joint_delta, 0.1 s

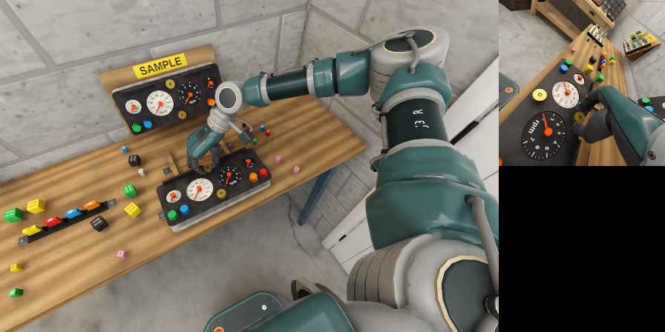R joints 94 46 -115 98 123 -43 -59, 493 -80 66, 0 0 -100, -2 100 0, 18, tips 16 31 124, 24 63 125, 7 63 125, -10 41 56, -22 42 51. Torso joints 725. Base. Camera 118 -35 586, 52 -24 -82, -43 -90 0

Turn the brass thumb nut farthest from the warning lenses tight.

R557511422566399623724485t500510497i499494498m500494498r500502499l500500500 B500500500
